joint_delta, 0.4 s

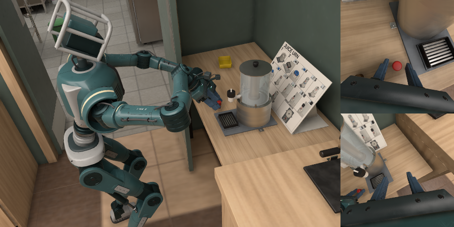R joints 110 51 -104 121 -119 91 97, 499 -254 253, 57 -32 -76, -47 -88 1, 51. L joints 71 10 -88 55 70 -45 9, 649 -11 32, 43 -36 -83, -64 -77 0, 45. Torso joints 349. Base. Camera 6 -1206 1080, 22 75 -63, 92 -37 -12

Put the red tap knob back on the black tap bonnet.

R500499500499501501501500 L500500500500500500500457
